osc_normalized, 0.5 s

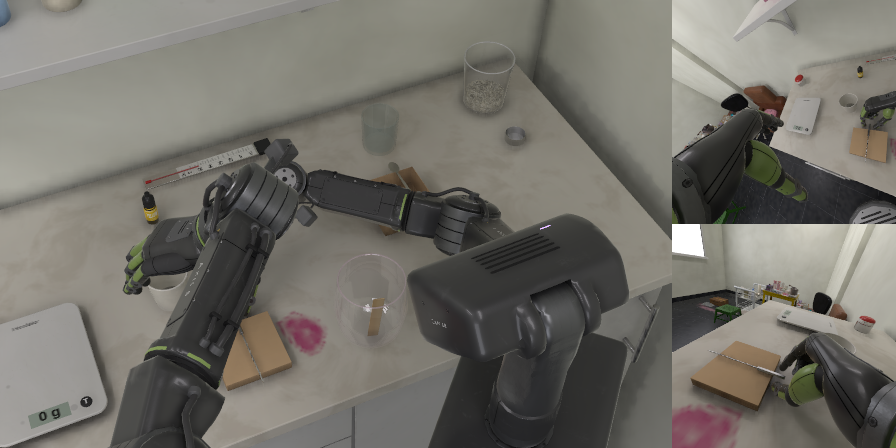R 501 -262 925, -17 51 -84, 68 68 27, 9, tips 15 29 125, 15 64 126, 6 43 74, -10 40 66, -22 39 60. L 423 -60 1275, 0 0 -100, -100 0 0, 96, tips 15 12 123, 21 -106 124, 4 -106 125, -13 -107 122, -28 -104 102. Camera 16 501 2148, 25 -61 -75, -93 -37 -1

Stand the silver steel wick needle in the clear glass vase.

[0.000, 0.000, 0.000, 0.000, 0.000, 0.000, 0.99, 0.002, 0.051, 0.005, 0.008, -0.065, 0.007, 0.000, 0.000, 0.000, 0.000, 0.000, 0.000, 0.000, 0.000, 0.000, 0.000, 0.000, 0.000, 0.000, 0.000, 0.000, -1.00, 0.000, 0.000, 0.000, 0.000, 0.000, 0.000, 0.000, 0.000, 0.000, 0.000, 0.000, 0.000, 0.000, 0.000, 0.000]
